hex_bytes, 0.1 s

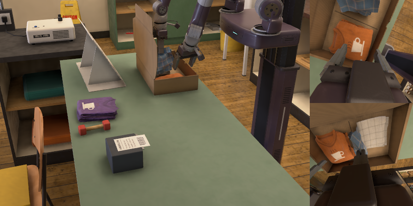R 23 673 1871, 0 100 0, -26 0 97, 3. L 133 703 1743, -20 90 38, 89 1 45, 84. Base. Camera 815, 0 47 89, 100 1 0

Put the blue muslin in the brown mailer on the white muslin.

80081E82D800800800FB28008008008008008001B6800800800
